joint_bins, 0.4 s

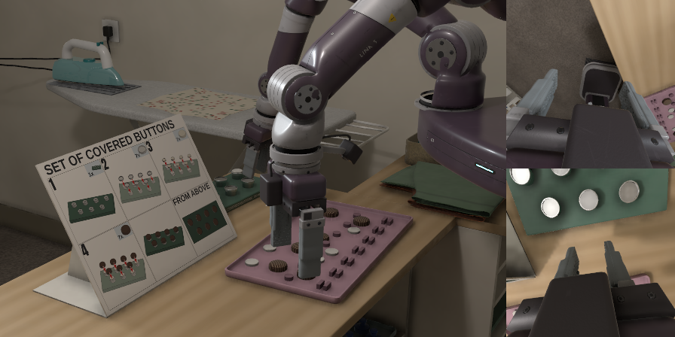R joints 56 51 20 89 -2 5 1, 327 -577 884, 14 -22 -97, -82 -57 1, 41. L joints 0 36 21 74 0 50 0, 535 191 1039, 0 0 -100, 0 -100 0, 94. Torso joints 799. Base. Camera 910 1104 1503, -31 -89 -33, -95 33 0

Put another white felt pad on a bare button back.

99 103 153 169 134 87 135 110 128 128 128 128 128 128 128 255 128 128 128 128
